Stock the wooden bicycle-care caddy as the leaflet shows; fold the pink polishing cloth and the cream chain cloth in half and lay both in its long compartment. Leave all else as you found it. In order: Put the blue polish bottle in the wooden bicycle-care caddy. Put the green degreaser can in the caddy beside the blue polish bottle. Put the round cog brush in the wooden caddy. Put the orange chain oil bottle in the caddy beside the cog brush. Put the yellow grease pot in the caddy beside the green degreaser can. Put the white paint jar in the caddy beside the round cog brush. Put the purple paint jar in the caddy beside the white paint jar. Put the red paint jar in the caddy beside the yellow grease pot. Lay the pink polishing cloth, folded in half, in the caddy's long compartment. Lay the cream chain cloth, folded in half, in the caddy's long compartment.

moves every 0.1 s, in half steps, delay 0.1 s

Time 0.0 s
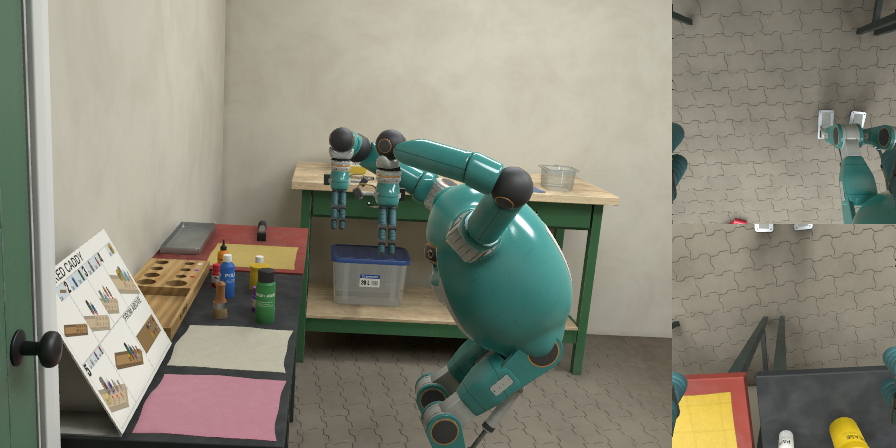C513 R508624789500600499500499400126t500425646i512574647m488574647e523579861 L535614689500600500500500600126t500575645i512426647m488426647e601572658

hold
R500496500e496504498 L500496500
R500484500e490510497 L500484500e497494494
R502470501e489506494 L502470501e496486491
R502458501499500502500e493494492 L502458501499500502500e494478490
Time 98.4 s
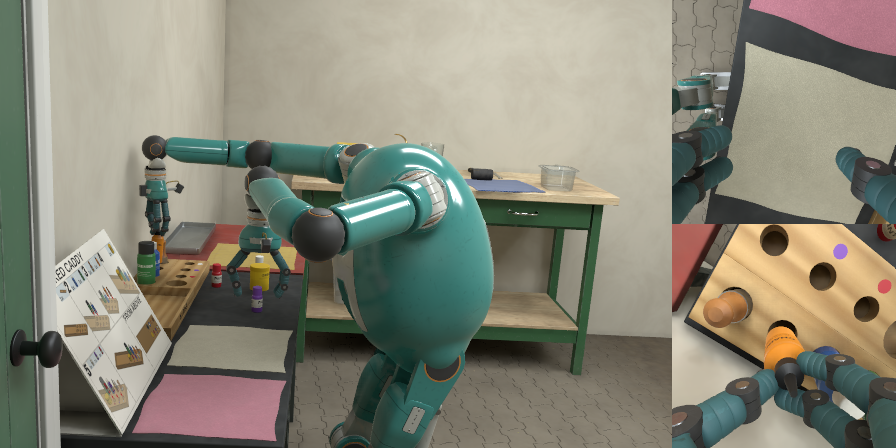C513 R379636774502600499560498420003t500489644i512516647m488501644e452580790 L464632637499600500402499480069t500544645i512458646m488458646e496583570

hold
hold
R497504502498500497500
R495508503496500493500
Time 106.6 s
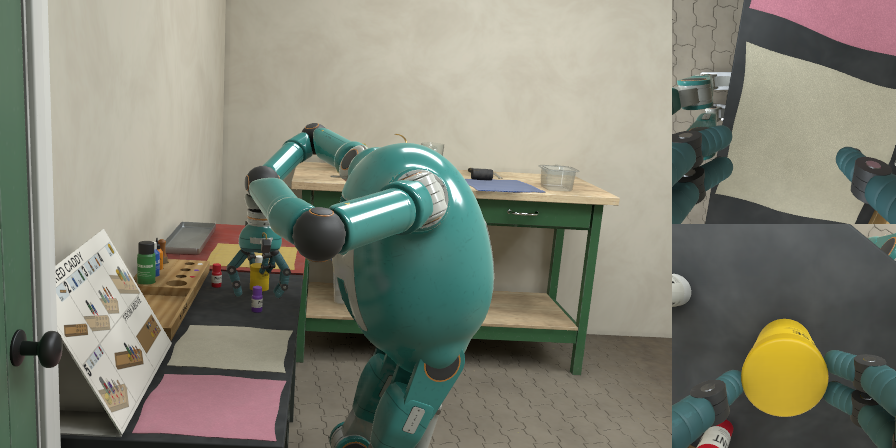C513 R455654763500600500561500420050t500465646i512533646m488532647e489569823 L464632637500600500402500480069t500544645i512458646m488458646e496583570

Rt500513497i500491498m500492498
R500496500t500517496i500488498m500489498
R500476500i500488498m500490498
R497452499t500517496i500485497m500488498
R485430495
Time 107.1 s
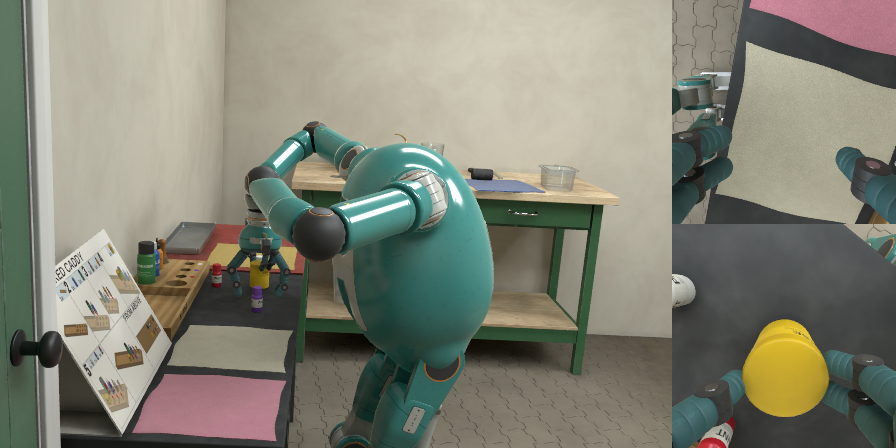C513 R455651763500600500561500420047t500468645i512533646m488531646e490568823 L464632637500600500402500480069t500544645i512458646m488458646e496583570

R470420488t500516496
R445434477i500486497
R424456468e437540474
R412476463e424550465
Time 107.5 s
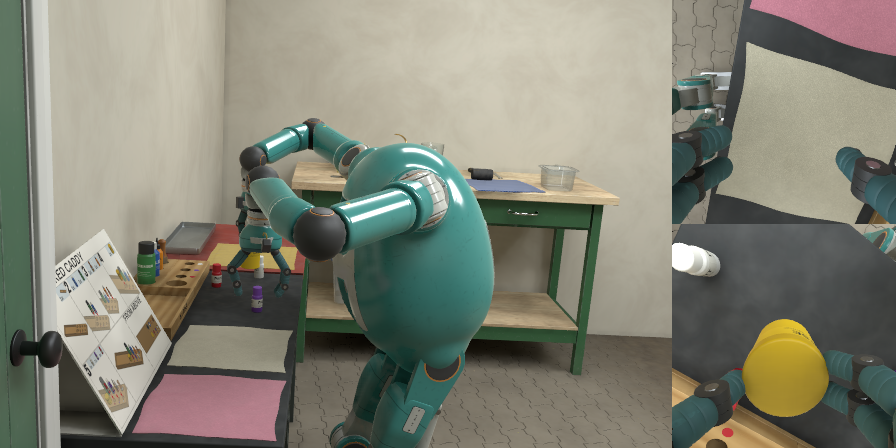C513 R444636758500600500561500420047t500468645i512532646m488531646e484568820 L465632637500600500402500480069t500544645i512458646m488458646e496583570

R407484464t500515497i500487498m500489498e424548456
R406486462500498500500
R409486463
R411490462500500500500t500514497m500490498
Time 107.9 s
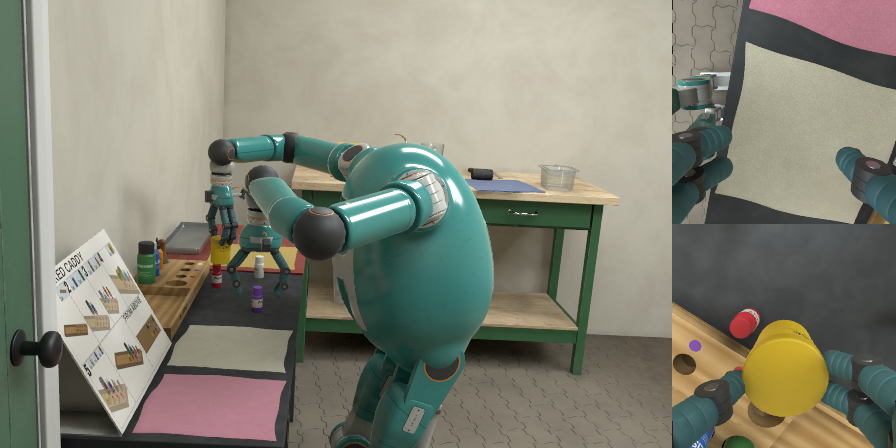C513 R426633751501600499561499421047t500468645i512532647m488531646e471575813 L464632637499600500402499480069t500544645i512458646m488458646e496583570

R409488463i500488498
R410494464498500501500t500513497m500491498
R417504465t500512497
R439526475i500489497m500492498
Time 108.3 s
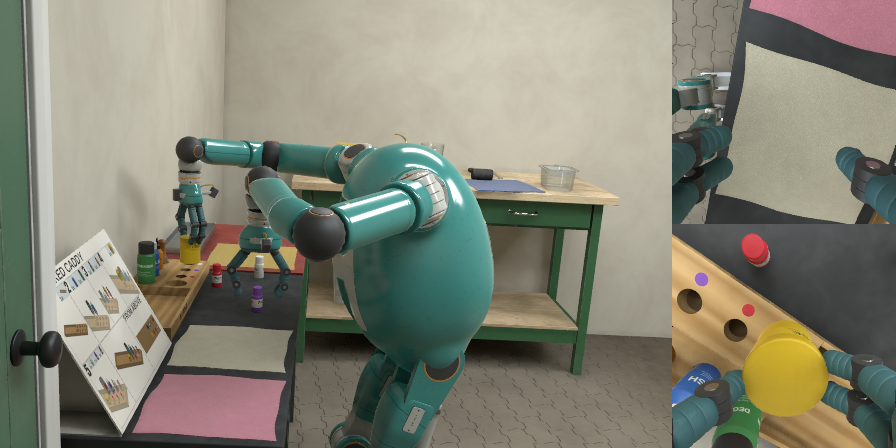C513 R404632743501600499561498421047t500468645i512532647m488531646e455582796 L464632637500600500402499480069t500544645i512458646m488458646e496583570

R461544485i500489498
R483548494
R495540499
R500522500500500500500
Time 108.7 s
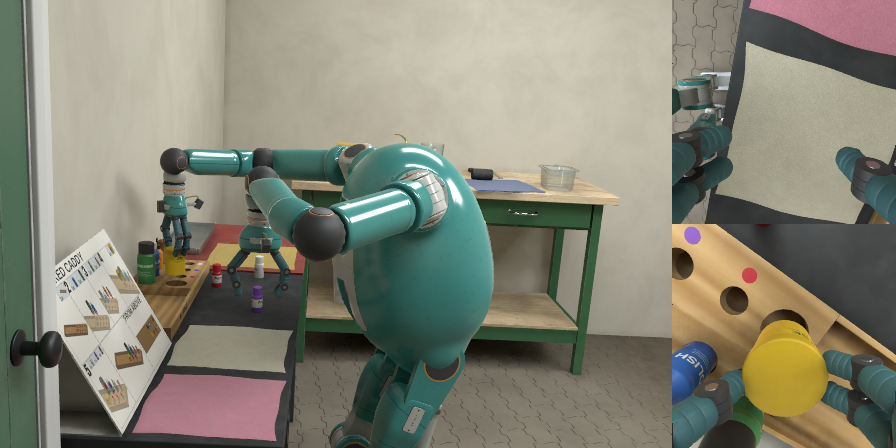C513 R399640741501600499561499421047t500468645i512532647m488531646e453586791 L464632637500600500402500480069t500544645i512458646m488458646e496583570

hold
R500500500
hold
hold
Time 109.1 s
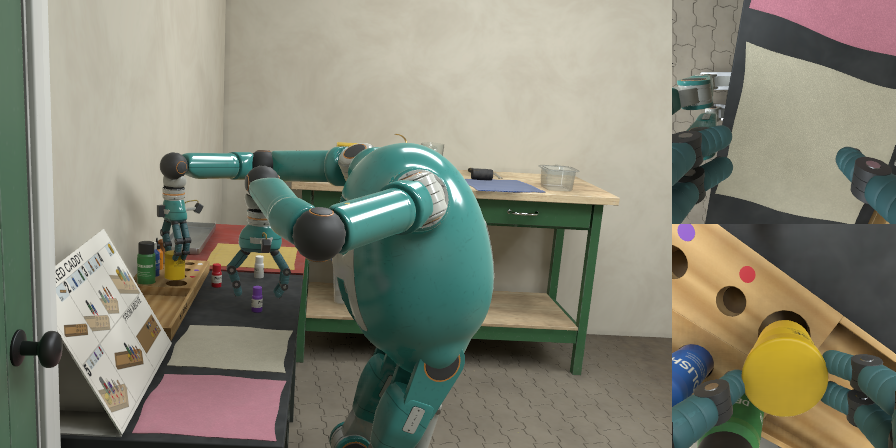C513 R399642741501600499561499421047t500468645i512532647m488531646e453587791 L464632637499600500402499480069t500544645i512458646m488458646e496583570

R503502501
R503508501503500501500
R503510501504500500500
R503510498503500498500
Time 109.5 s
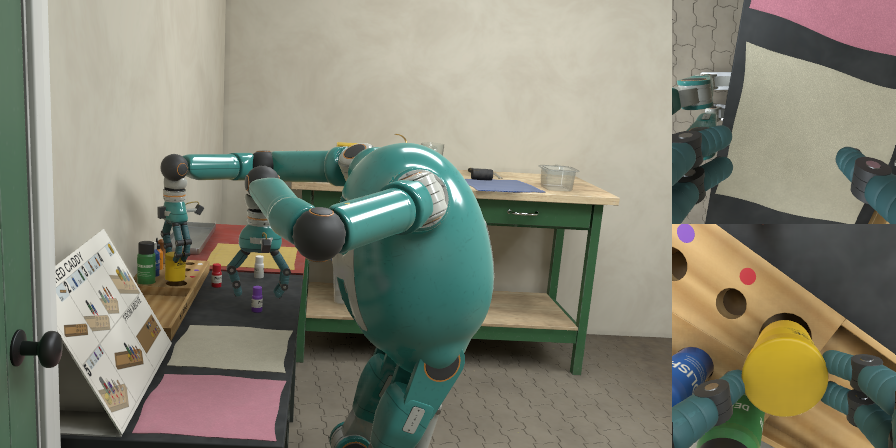C513 R399644741501600500561500421047t500468645i512532647m488531646e453587791 L464632637500600500402500480069t500544645i512458646m488458646e496583570

R502508499
R500510500
R500512500
R500512500
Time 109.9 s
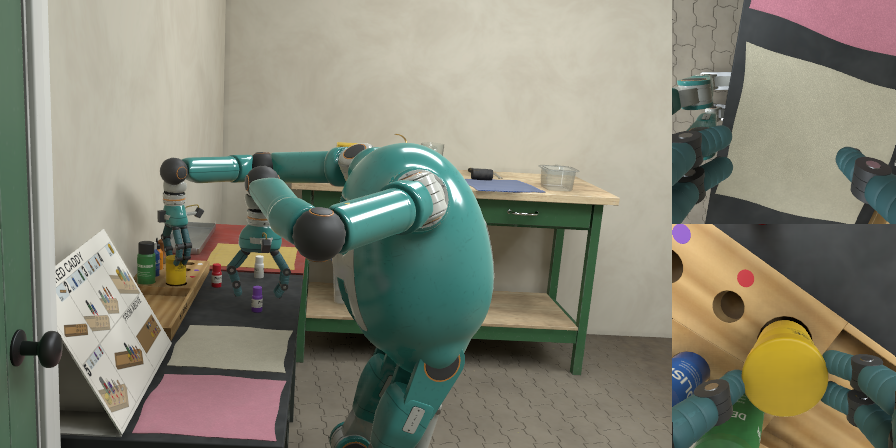C513 R400646741502600501561500421047t500468645i512532647m488531646e453588791 L464632637500600500402500480069t500544645i512458646m488458646e496583570

R500510500
R500510500
R502512499
R502512499
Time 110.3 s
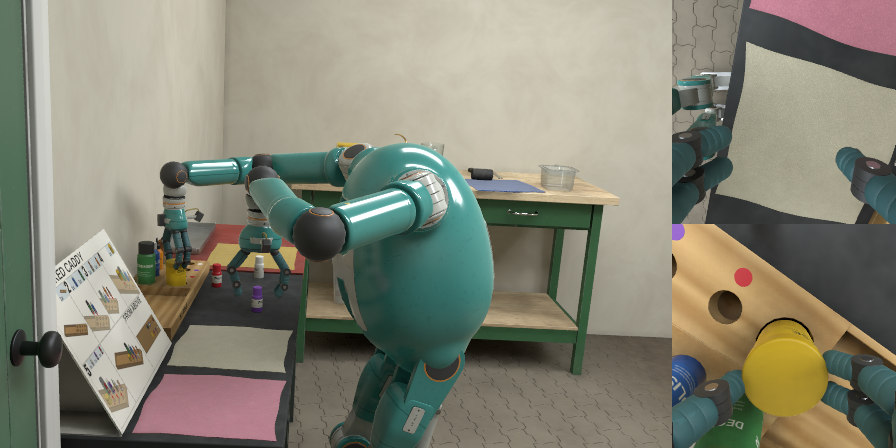C513 R400648741502600501561500421047t500468645i512532647m488531646e453590790 L464632637500600500402500480069t500544645i512458646m488458646e496583570

R500510500
R500510500
R500510500
R500510500e497498499
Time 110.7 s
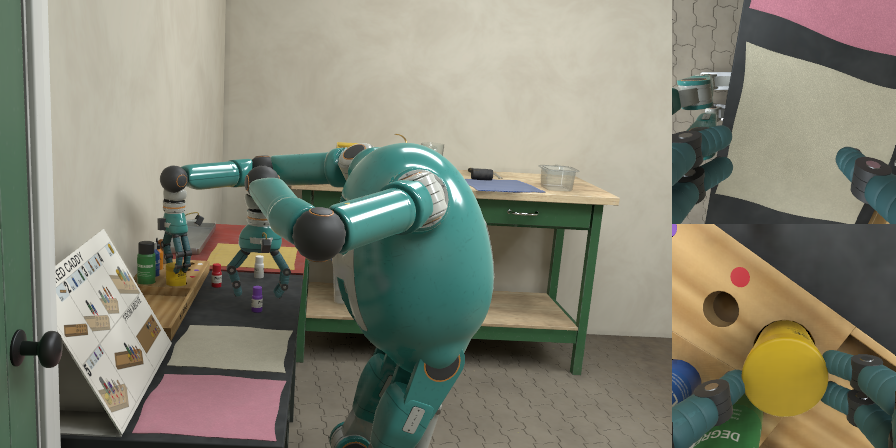C513 R400651741502600501561500421047t500468645i512532647m488531646e453591790 L464632637500600500402500480069t500544645i512458646m488458646e496583570

R500510500
R500510500
R500510500
R500498500t500513497i500488497m500491498
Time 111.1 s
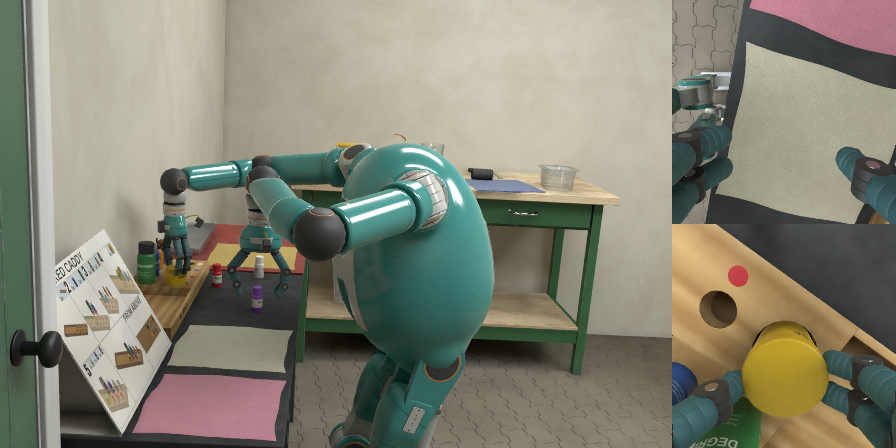C513 R400653741501600501561500421047t500468645i512532647m488531646e453591790 L465632637499600500402499480069t500544645i512458646m488458646e496583570

R500498500
hold
hold
hold
hold
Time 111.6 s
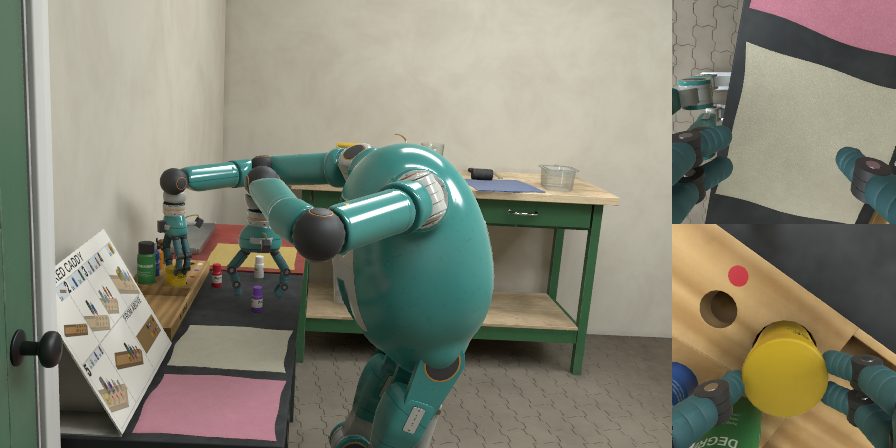C513 R400652741502600501561500421047t500468645i512532646m488531646e453591790 L464632637500600500402500480069t500544645i512458646m488458646e496583570

R500500500t500510498i500492498m500494499
Rt500503500i500498500m500498500
Rt500499500i500501500m500501500
Rt500498500i500502500m500502500
Rt500497500i500503500m500503500
Rt500495500i500504500m500504500
Ri500504500m500505500
Ri500502500
Ri500501500
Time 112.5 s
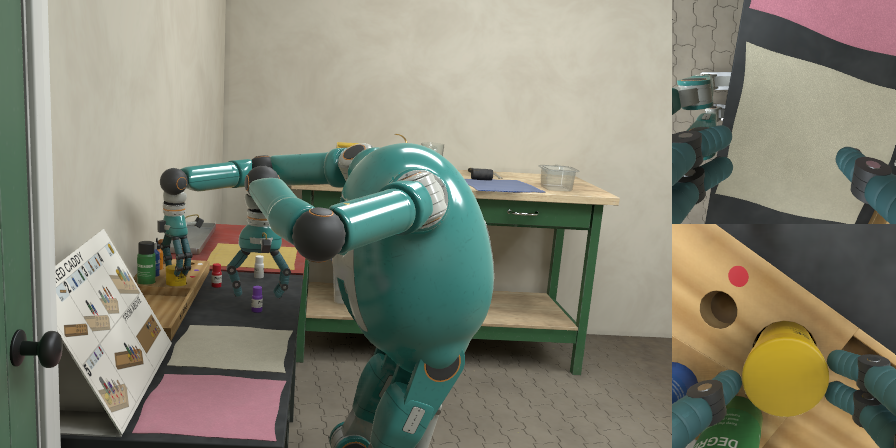C513 R400652741502600501561500421057t500462646i512537646m488536646e453591790 L464632637500600500402500480069t500544645i512458646m488458646e496583570

hold
R500494500
R503472501
R509450508t500505500i500495500m500495500
R532448532
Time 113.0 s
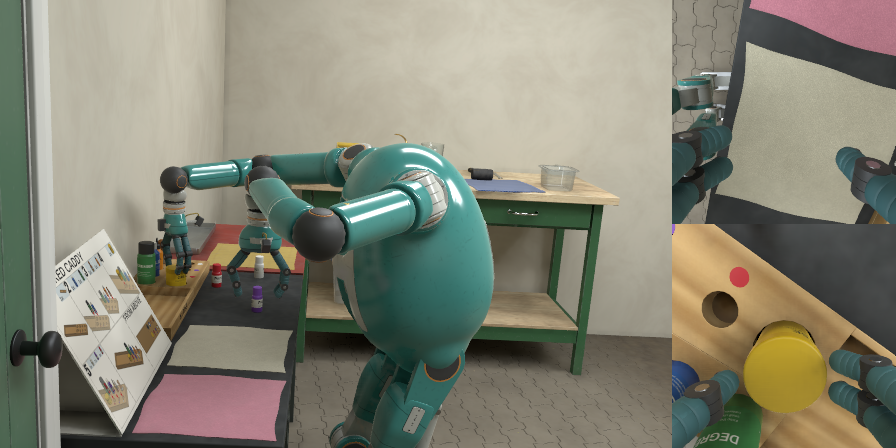C513 R400650741502600501561500421060t500461646i512538646m488538646e453590791 L464632637500600500402500480069t500544645i512458646m488458646e496583570

R555460556500502500500t500505500i500495500
R569486571t500505500i500495500m500495500
R574506572t500505500i500495500m500495500
R575514574t500504500
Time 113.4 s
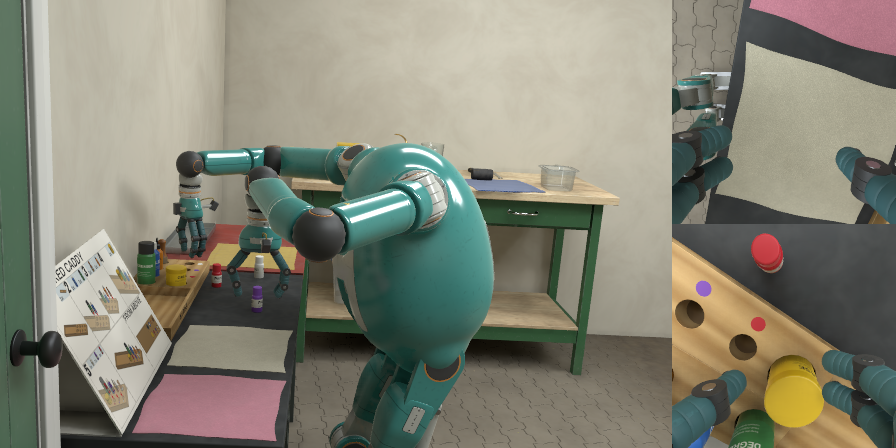C513 R410642751501600501560500420049t500467646i512533647m488533646e462584803 L464632637500600500402500480069t500544645i512458646m488458646e496583570

R575514574500500500500t500504499m500498500
R575514574498500501500t500509498i500494499m500494499
R578514575t500503500i500498500m500498500
R578514575t500498500i500500501m500500501
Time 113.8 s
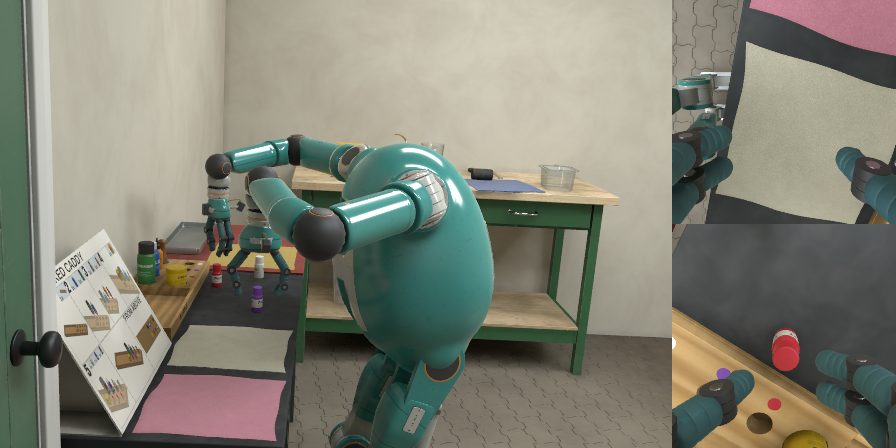C513 R427645767500600501561501420038t500473645i512528646m488528646e479576818 L464632637500600500402500480069t500544645i512458646m488458646e496583570

R575514574t500495501i500502501m500502501
R574514572i500501500
R570512568
R553510552
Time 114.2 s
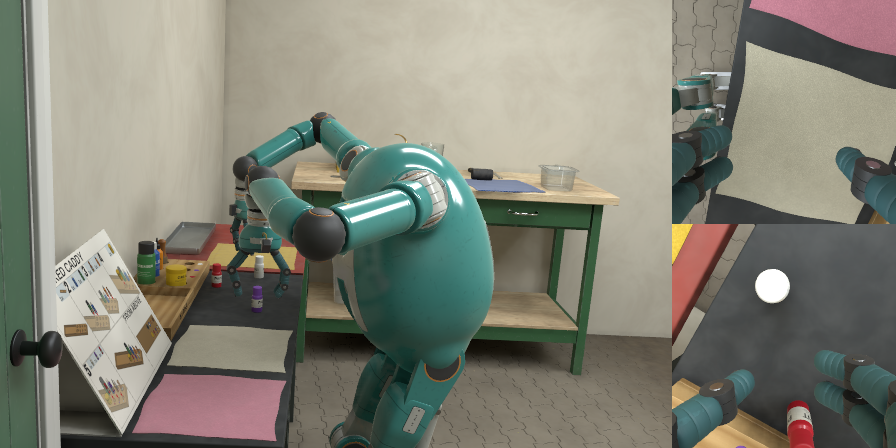C513 R444648783500600501561500420040t500471645i512528647m488528647e497558824 L464632637500600500402500480069t500544645i512458646m488458646e496583570

R536506534498500501500
R517504518
hold
hold
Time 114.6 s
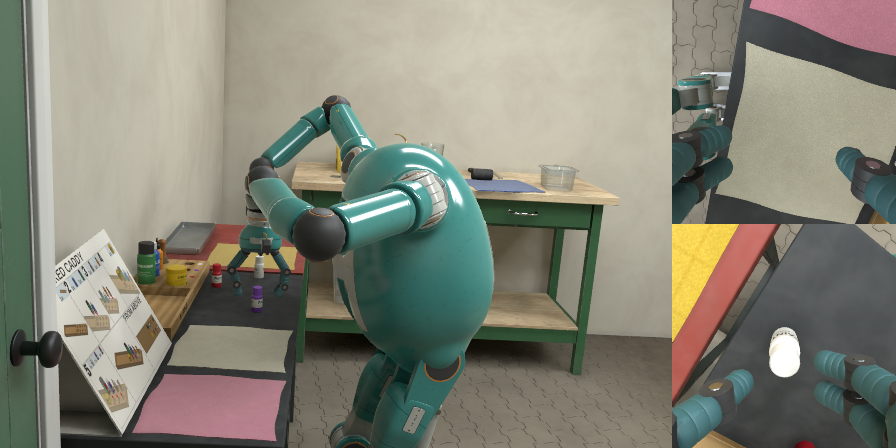C513 R452649791500600500561500420040t500471645i512528647m488528647e505547822 L464632637500600500402500480069t500544645i512458646m488458646e496583570

hold
R497514499t500505500i500495500m500495500
R497528499
R498532501t500505500i500495500m500495500
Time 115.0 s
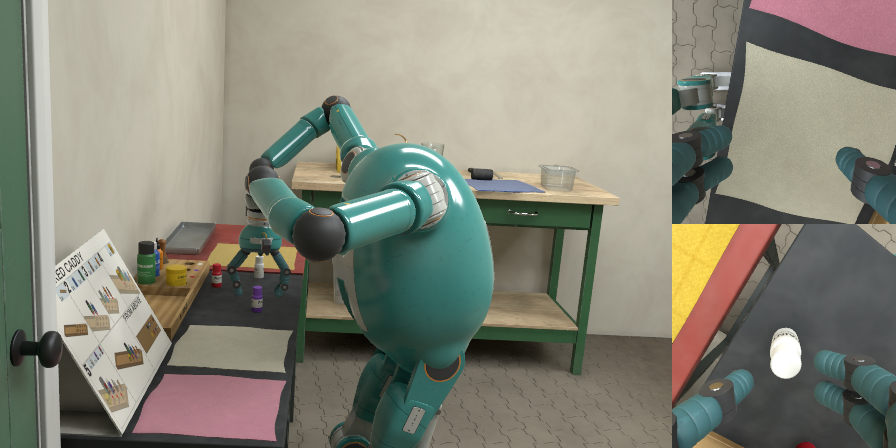C513 R452650791500600500561500421039t500472645i512527647m488527647e504548822 L464632637499600500402499480069t500544645i512458646m488458646e496583570

R500528500t500501500i500499500m500499500
R500516500t500505499i500496499m500496499
Rt500503500i500497500m500497500
R500500500t500505499i500496499m500496499
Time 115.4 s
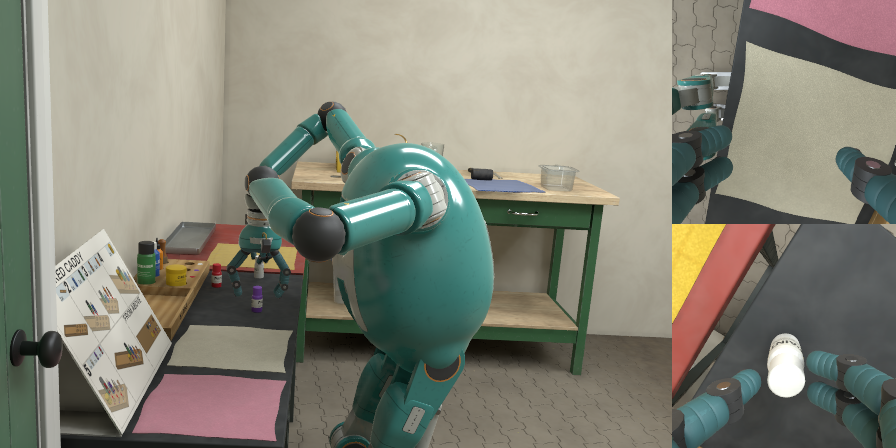C513 R452656791500600500561500421029t500476645i512523646m488523647e502552824 L464632637500600500402500480069t500544645i512458646m488458646e496583570

Rt500502500i500498500m500498500
Rt500504500i500496500m500496500
Rt500503501
Rt500503500i500496500m500496500
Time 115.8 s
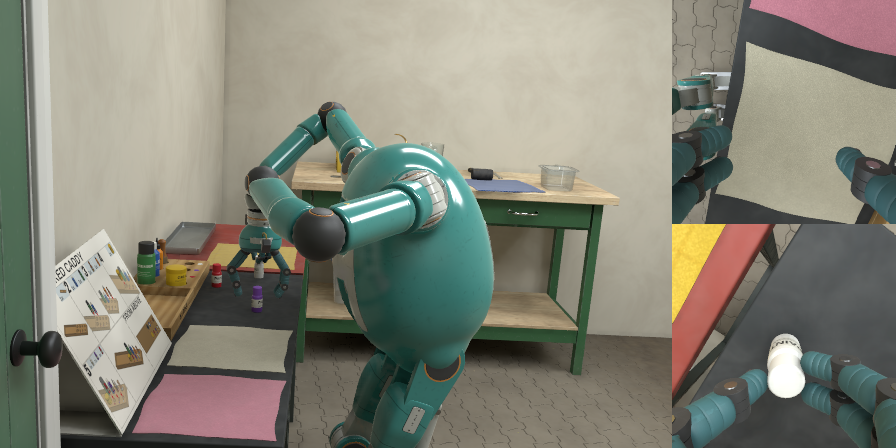C513 R452656791500600500561500420020t500481645i512518646m488518646e502552824 L464632637500600500402500480069t500544645i512458646m488458646e496583570

Rt500499500i500501500m500496500
Rt500501500i500499500m500499500
Rt500507498i500495499m500497499
Rt500513495i500490497m500493497
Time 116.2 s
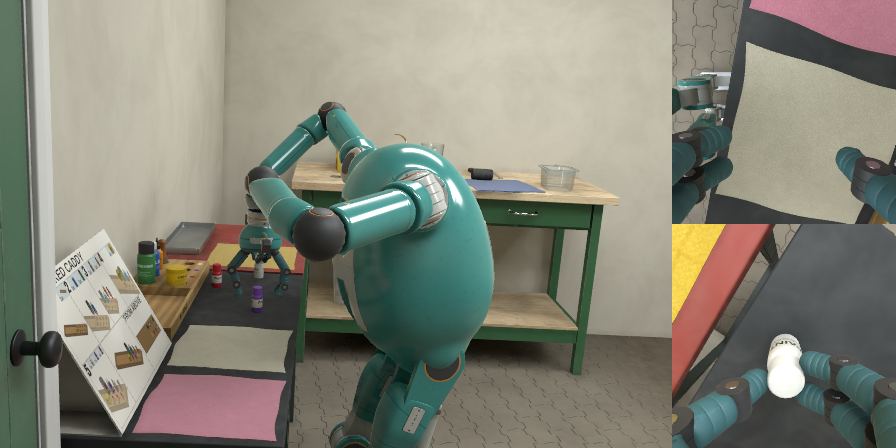C513 R452656791500600500561500420017t500483645i512518647m488515646e502552824 L464632637500600500402500480069t500544645i512458646m488458646e496583570

R500496500t500516493i500487495m500490496
R496478500t500514494
R488460500t500509497i500489496m500494498
R460458498499500498500
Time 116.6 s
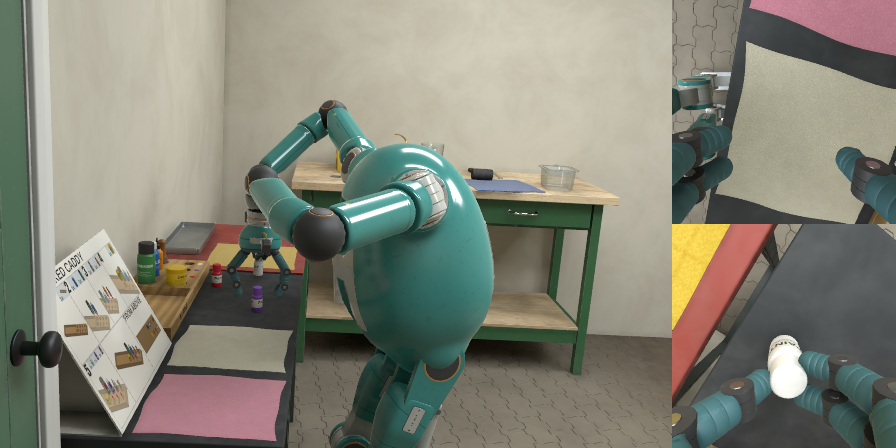C513 R451653792500600500561500420013t500485644i512518646m488513645e502551823 L464632637500600500402500480069t500544645i512458646m488458646e496583570

R429466497
R410476497m500495498
R406482497t500511496
R405484495t500512495i500488496m500493498e435568492
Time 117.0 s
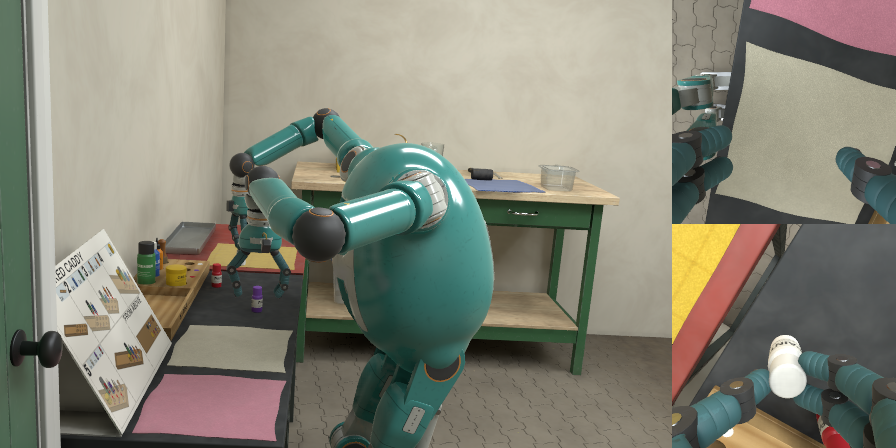C513 R436646791501600499561499420014t500484645i512517646m488513645e498557824 L464632637500600500402500480069t500544645i512458646m488458646e496583570

R405486495500500500500t500510496i500489496m500494498
R403486496m500495498
R406488497
R407486496500498500500t500512495i500488495m500493497
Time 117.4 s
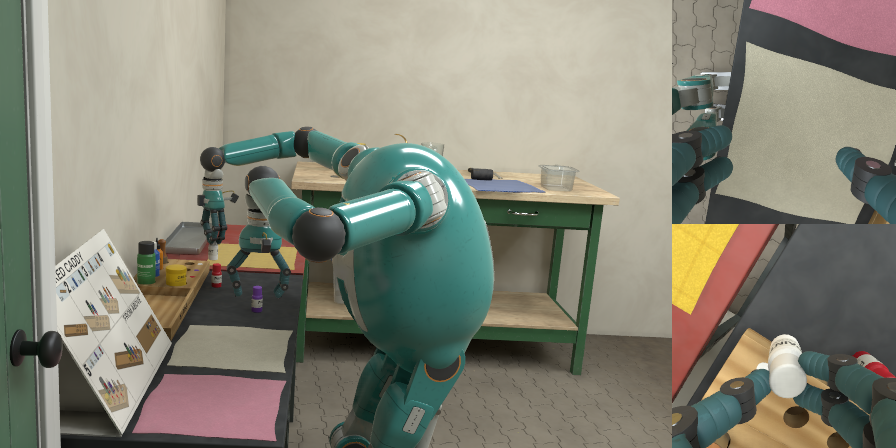C513 R415643790502600499560498420014t500485645i512517646m488513646e484572821 L464632637499600500402499480069t500544645i512458646m488458646e496583570

R416488495t500513494i500486495m500492497
R443502498t500514494
R469516499t500512496i500488496m500494498
R489514502t500510496i500489496m500495498
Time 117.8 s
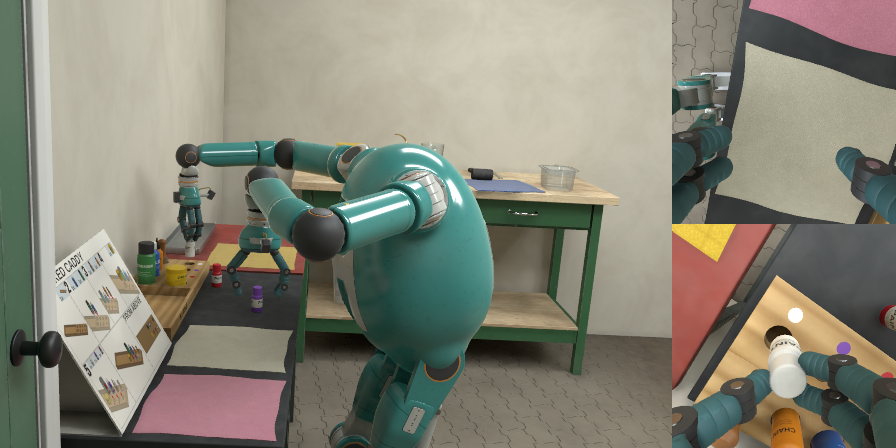C513 R400642790502600499561498421013t500485645i512517646m488513645e470580812 L464632636500600500402500480069t500544645i512458646m488458646e496583570

Rt500509497
hold
R500500500
hold
